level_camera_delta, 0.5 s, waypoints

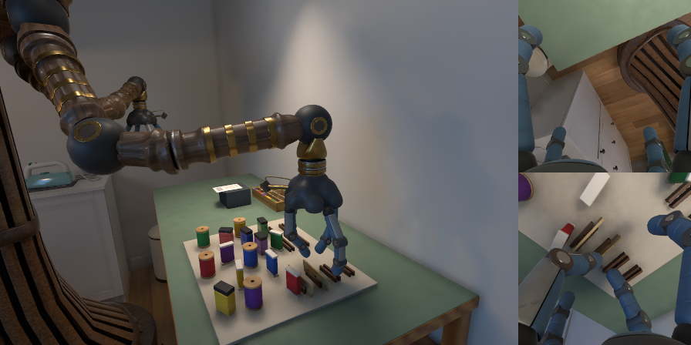R 107 322 563, 0 100 0, 92 0 40, 15, tips 0 -17 179, 84 0 179, 0 18 179, -84 0 179. L -550 156 1276, 0 100 0, 70 0 -71, 195, tips 0 110 179, 110 0 179, 0 -110 179, -110 0 179. Base. Camera 409, -1 24 97, 100 5 0

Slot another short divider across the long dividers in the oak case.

R500549501500500500501t500500500i500500500m500500499r500500500 L500500500500500500500 B500500500
